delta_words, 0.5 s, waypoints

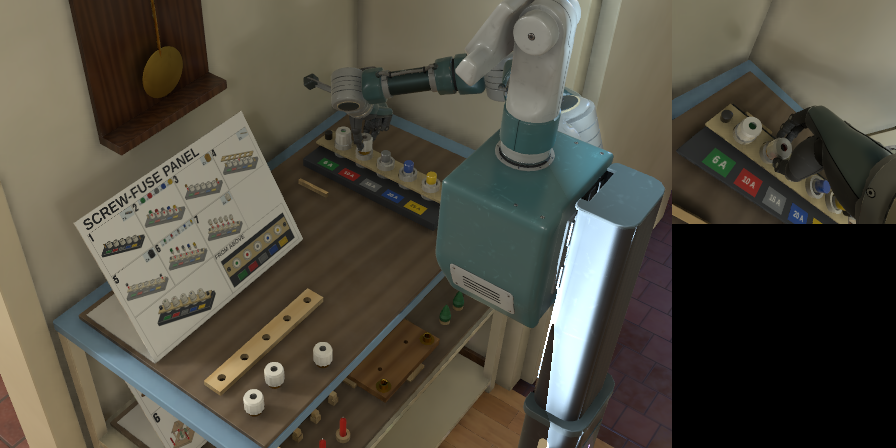R 63 1206 1612, -1 100 0, 52 0 86, 27, tips 12 25 124, 24 67 124, 6 67 125, -10 43 55, -22 42 51. Base. Camera 1309, 0 67 74, 100 0 0

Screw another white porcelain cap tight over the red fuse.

R right 1 down 2 cw 27 tipright 1 close 15t506519495i498491498m501494498r500500500l501499501 B500500500
